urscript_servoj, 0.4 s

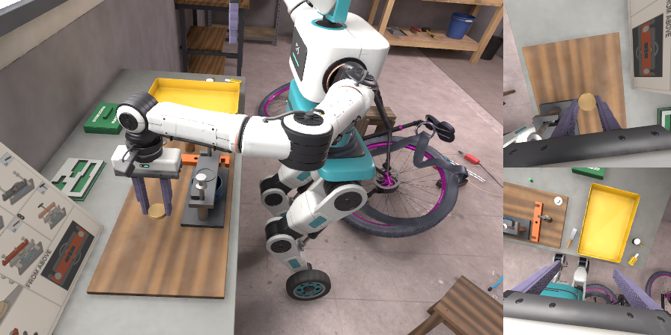R joints 140 38 -100 106 -46 100 -111, 336 -150 322, 0 0 -100, 0 -100 0, 128. L joints 103 58 -103 79 -83 89 -74, 518 410 92, 0 1 -100, 100 -7 0, 41. Torso joints 294. Base. Camera 364 910 656, -9 -75 -65, -100 6 7
servoj([2.4492, 0.6643, -1.7395, 1.8490, -0.8028, 1.7528, -1.9437]) # right
rq_move(0) # right
servoj([1.7910, 1.0077, -1.8002, 1.3743, -1.4568, 1.5529, -1.2877]) # left
rq_move(173) # left
set_torso([0.294])
set_base([0.000, 0.000, 0.0000])

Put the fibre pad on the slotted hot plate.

servoj([2.4497, 0.6646, -1.7393, 1.8501, -0.8032, 1.7522, -1.9431]) # right
servoj([1.8620, 1.0297, -1.7436, 1.6927, -1.4125, 1.6321, -0.9852]) # left
rq_move(192) # left
set_base([0.000, 0.000, 0.0001])
